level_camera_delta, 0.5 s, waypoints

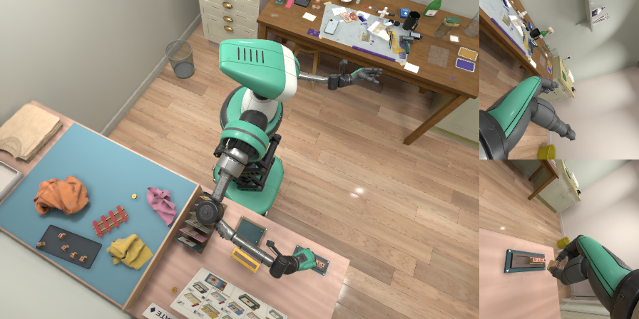R 275 1220 65, 30 93 -20, 84 -16 53, 4, tips 16 33 124, 16 60 125, 7 45 63, -10 43 56, -22 42 51. L 687 1060 925, 90 -18 -40, -44 -27 -86, 96, tips 15 12 123, 21 -106 124, 4 -106 125, -13 -107 122, -28 -104 102. Base. Camera 1390, -1 91 41, 100 1 0

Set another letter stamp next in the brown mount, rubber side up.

R511516498499489499496t502516495i503485495m500500500r500500500l501499501 L501501501500500500500 B500500500
